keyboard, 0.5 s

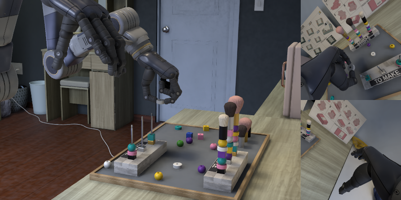R -103 100 703, 0 100 0, 92 0 -38, 96, tips 15 -12 123, 21 106 124, 4 106 125, -13 107 122, -28 104 102. L 30 253 1070, 1 100 -1, -94 1 35, 9, tips 17 -29 106, 18 -62 108, 6 -45 65, -10 -43 57, -22 -41 52. Base. Camera 1198, 0 22 98, 100 -1 0

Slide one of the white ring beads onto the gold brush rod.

R> d1 L> a20 f4 w2 x2 thumb 0 1 1 index -1 -2 1 middle 0 1 2 ring 0 1 2 little 1 0 2
